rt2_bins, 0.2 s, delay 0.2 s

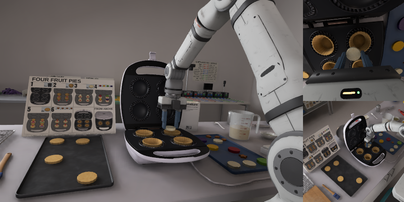R 604 -25 110, 0 0 -100, -6 -100 0, 45. Base. Camera -102 352 327, 92 -37 -15, -36 -93 7

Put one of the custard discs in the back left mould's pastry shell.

0 136 154 125 128 127 128 160 128 128 128
